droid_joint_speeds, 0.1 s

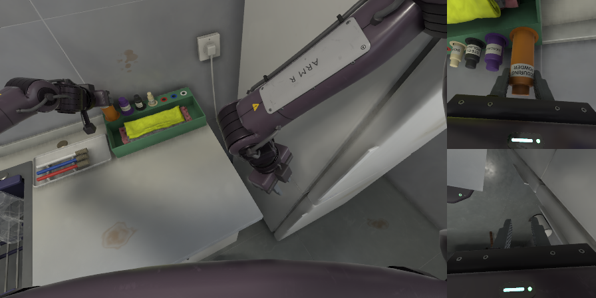R joints 121 3 -139 116 -64 20 -41, 363 -171 128, -8 -47 -88, 75 -61 26, 32. L joints 72 58 -86 78 -32 -22 102, 703 391 134, 70 7 -71, -10 100 1, 39. Torso joints 759. Base. Camera 128 -1 658, 56 -3 -83, -5 -100 0

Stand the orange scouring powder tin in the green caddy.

[0.00, 0.00, 0.00, 0.00, 0.00, 0.00, 0.00, 0.71, -0.05, -0.03, -0.01, -0.04, 0.06, 0.01, -0.02, 0.72, 0.000, 0.000, 0.000, 0.00]
